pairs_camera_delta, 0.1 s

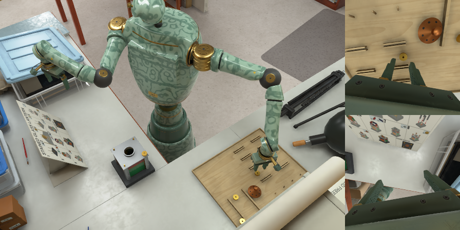R -585 -164 1476, 2 64 77, -87 -37 33, 110. L 437 263 1439, 2 64 77, -97 19 -13, 37. Base. Camera 2142, -2 -64 -77

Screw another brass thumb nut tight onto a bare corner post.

R: position x=+0 y=+1 z=+0 | L: position x=-1 y=+18 z=+17 rotation rx=+0.1 ry=+0.4 rz=+0.4 | base forward=+0 left=+0 turn_left=+0.0
